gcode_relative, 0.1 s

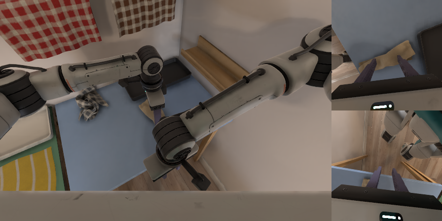R 248 -14 72, 0 0 -100, -53 85 0, 40. L 472 45 64, 0 1 -100, 95 30 0, 78. Base. Head 0 56. Camera 141 0 573, 56 0 -83, 0 -100 0

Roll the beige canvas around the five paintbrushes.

T2 G91 G1 X-1.7 Y-1.0 Z-0.8 A0.0 B0.0 C3.1 S78.4
